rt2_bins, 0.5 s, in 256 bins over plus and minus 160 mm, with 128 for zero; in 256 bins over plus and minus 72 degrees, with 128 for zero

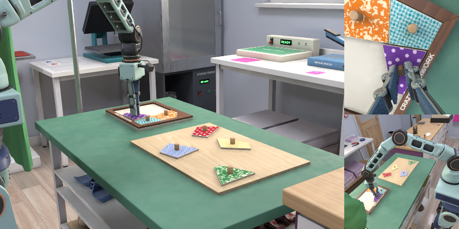R 582 247 46, 0 0 -100, -78 -62 -1, 13. Base. Camera -133 -1168 477, 51 82 -28, 84 -54 -4

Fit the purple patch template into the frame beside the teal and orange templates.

0 126 126 124 128 128 128 189 128 128 128
